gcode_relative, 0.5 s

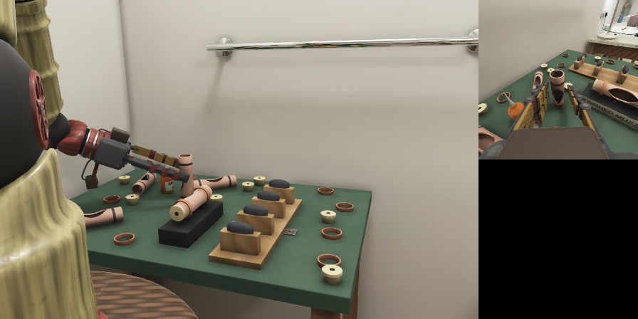R 651 -71 75, 23 -88 -42, -97 -25 0, 44. Camera -233 -183 336, 97 -3 -26, -4 -100 -2

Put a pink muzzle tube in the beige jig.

G91 G1 X1.2 Y-6.6 Z0.8 A14.9 B4.0 C0.5 S43.6
